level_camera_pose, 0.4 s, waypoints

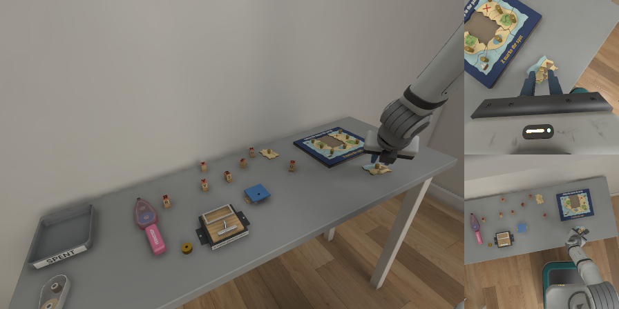R 398 413 562, 24 83 50, 90 0 -44, 24. Camera 465, -5 53 84, 100 9 0
R600603391524583550590500456024

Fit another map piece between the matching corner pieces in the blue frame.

R601611395
